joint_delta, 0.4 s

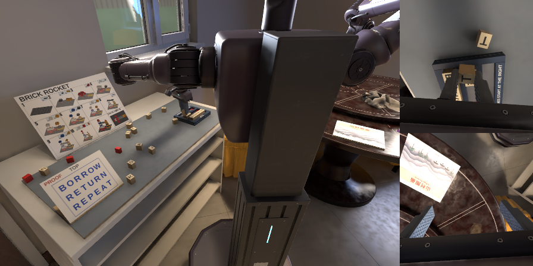R joints -4 130 -4 105 -69 36 112, 399 -466 279, 0 0 -100, 0 100 0, 110. L joints 73 54 -78 93 -81 -10 78, 515 263 83, 10 -8 -99, 74 67 2, 25. Torso joints 688. Base. Camera -506 201 582, 84 -2 -53, -3 -100 -1

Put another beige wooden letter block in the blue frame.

R502499499502500499500500 L583393389373554547621475 B500500500
